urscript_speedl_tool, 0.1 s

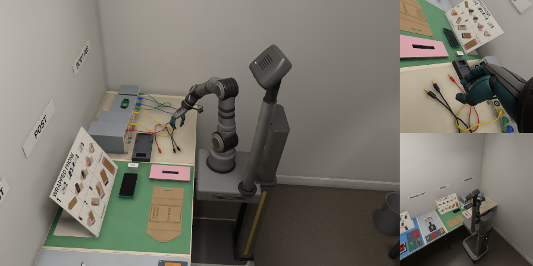R -30 1162 1420, 0 100 0, -90 0 -44, 22, tips 13 22 104, 20 56 105, 6 57 105. Base. Camera 1314, 5 65 76, 100 -8 0

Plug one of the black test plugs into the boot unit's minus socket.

speedl(in_tool([-0.001, 0.000, 0.194, 0.00, 0.00, 0.00]), a=5)
rq_move(186)
set_thumb([0.000, 0.000, 0.000])
set_index([0.000, 0.000, 0.000])
set_middle([0.000, 0.000, 0.000])
set_base([0.000, 0.000, 0.00])
